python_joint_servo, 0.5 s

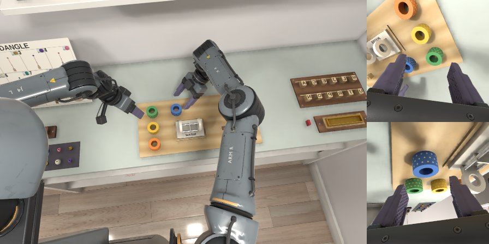R joints 89 25 -124 44 -64 63 0, 575 -234 911, -28 58 -76, -90 -43 0, 66. L joints 105 12 -112 89 -54 18 131, 509 -39 997, 0 -30 -95, 64 73 -23, 66. Torso joints 506. Base. Camera 139 -192 1752, 37 -4 -93, -12 -99 -1
right.servo_j([1.554, 0.433, -2.169, 0.776, -1.115, 1.107, -0.005])
right.gripper.move(0.066)
left.servo_j([1.833, 0.217, -1.950, 1.553, -0.941, 0.321, 2.294])
left.gripper.move(0.066)
torso.move(0.506)
base.move(0.000, 0.000, 0.000)

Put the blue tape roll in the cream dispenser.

right.servo_j([1.556, 0.437, -2.166, 0.780, -1.117, 1.103, -0.005])
left.servo_j([1.702, 0.367, -2.092, 1.673, -0.491, 0.213, 1.589])
torso.move(0.505)
